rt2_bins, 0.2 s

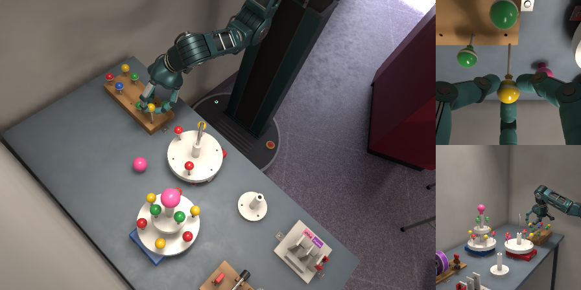R 512 -71 129, 49 -2 -87, 48 84 25, 22, tips 0 -19 152, 16 9 153, -17 10 152. Camera 872 328 913, -45 -20 -87, -64 75 15

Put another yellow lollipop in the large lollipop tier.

0 130 142 141 126 128 149 243 128 128 128 128 128 128 128 128 128
